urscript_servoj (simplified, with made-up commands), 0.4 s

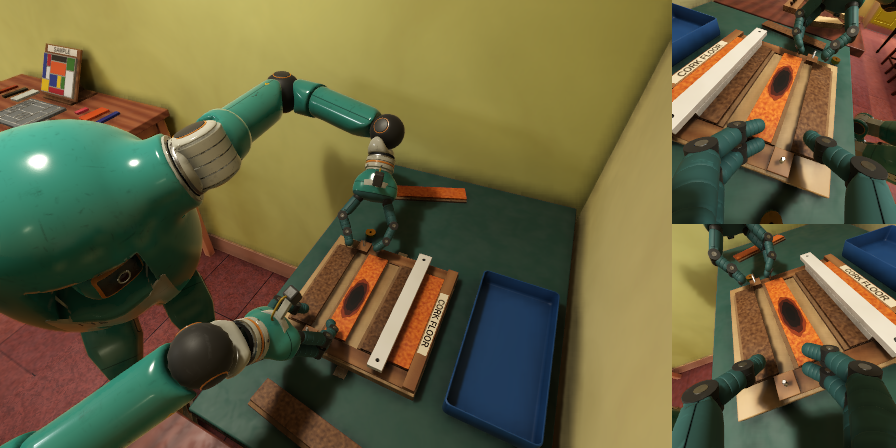R joints 102 11 -55 87 85 -62 73, 356 295 38, -30 71 -64, 95 29 -12, 38, tips 0 -29 145, 12 27 146, -12 27 146. L joints -43 49 66 119 133 -69 24, 247 466 39, 51 -57 -64, -66 -74 12, 41, tips 0 30 145, 12 -28 146, -12 -29 147. Torso joints 303. Base. Camera 700 172 585, -66 34 -68, 49 87 -5
right: servoj([1.7748, 0.1948, -0.9686, 1.5265, 1.4877, -1.0905, 1.2778])
right: rq_move(177)
right: set_thumb([0.000, -0.029, 0.145])
right: set_index([0.012, 0.027, 0.146])
right: set_middle([-0.012, 0.027, 0.146])
left: servoj([-0.7525, 0.8594, 1.1571, 2.0823, 2.3201, -1.2076, 0.4228])
left: rq_move(172)
left: set_thumb([0.000, 0.030, 0.145])
left: set_index([0.012, -0.028, 0.146])
left: set_middle([-0.012, -0.029, 0.147])
set_torso([0.303])
set_base([0.000, 0.000, 0.0000])

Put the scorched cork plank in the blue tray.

right: servoj([1.8167, 0.1996, -0.9422, 1.5358, 1.5022, -1.1171, 1.3054])
right: set_index([0.012, 0.027, 0.147])
left: servoj([-0.7341, 0.9160, 1.3041, 2.1495, 2.2415, -1.2739, 0.1848])
left: rq_move(149)
left: set_thumb([0.000, 0.035, 0.145])
left: set_index([0.012, -0.034, 0.146])
left: set_middle([-0.012, -0.034, 0.147])
set_torso([0.294])
